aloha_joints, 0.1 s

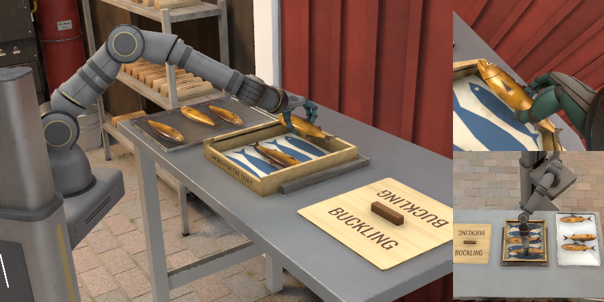R joints 54 40 -22 82 94 33 -96, 367 -542 941, 30 -23 -93, 69 -62 38, 43, tips 13 10 104, 18 66 105, 4 66 105. Torso joints 499. Base. Camera -1083 -807 1525, 87 29 -41, 29 -96 -5
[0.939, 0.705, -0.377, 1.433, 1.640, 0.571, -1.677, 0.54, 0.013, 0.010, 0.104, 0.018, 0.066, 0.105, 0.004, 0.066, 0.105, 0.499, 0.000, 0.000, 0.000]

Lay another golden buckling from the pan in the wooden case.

[0.994, 0.702, -0.304, 1.530, 1.962, 0.602, -2.039, 0.35, 0.014, 0.020, 0.103, 0.018, 0.060, 0.104, 0.004, 0.063, 0.104, 0.499, 0.000, 0.000, 0.000]
